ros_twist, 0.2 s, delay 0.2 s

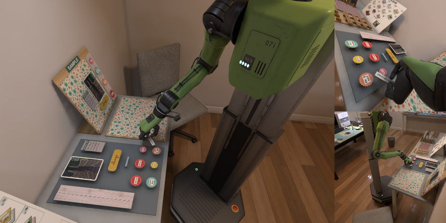R 300 -269 54, 3 -1 -100, 98 -20 3, 3, tips 17 34 106, 19 59 107, 7 45 64, -10 42 58. Base. Camera 596 188 761, -48 -54 -69, -78 63 4

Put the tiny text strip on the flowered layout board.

twist: {linear: {x: -0.002, y: -0.001, z: 0.002}, angular: {x: 0.00, y: 0.00, z: 0.00}}
gripper: {position: 0.000}
thumb: {thumb_x: 0.000, thumb_y: 0.000, thumb_z: 0.000}
index: {index_x: 0.000, index_y: 0.000, index_z: 0.000}
middle: {middle_x: 0.000, middle_y: 0.000, middle_z: 0.000}
ring: {ring_x: 0.000, ring_y: 0.000, ring_z: 0.000}
cmd_vel: {linear: {x: 0.000, y: 0.000}, angular: {z: -0.44}}
